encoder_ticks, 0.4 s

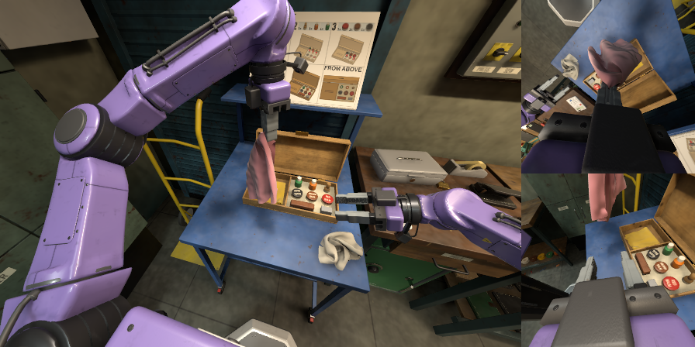R joints 118 72 60 119 -8 -50 -61, 448 -108 1029, 6 92 -39, 100 -7 0, 47. L joints 121 27 95 76 -7 -143 -116, 493 102 1187, 0 -7 -100, 76 65 -4, 2. Torso joints 691. Base. Camera 129 22 1411, 69 20 -69, 27 -96 0
3390,2865,2734,3407,1952,1483,1357,47,3427,2352,3125,2916,1967,420,728,2,691,0,0,2048

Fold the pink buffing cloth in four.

3390,2865,2734,3407,1953,1482,1357,47,3427,2352,3125,2916,1967,419,728,3,691,0,0,2048
